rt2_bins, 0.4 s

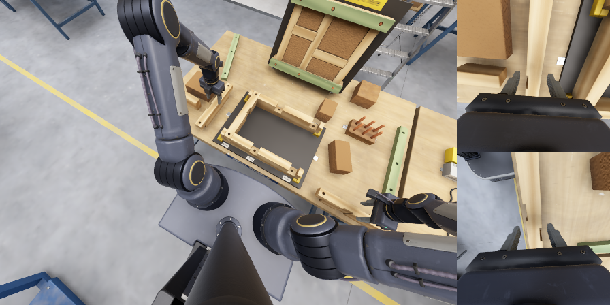R 271 -440 95, 0 0 -100, 100 -6 0, 57. L 477 349 96, 0 -1 -100, -6 -100 1, 57. Base. Head 28 69. Camera 22 25 754, 32 17 -93, 46 -89 0

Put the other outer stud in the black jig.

0 128 128 128 128 128 128 123 128 128 105 128 128 128 123 128 128 128 128 128
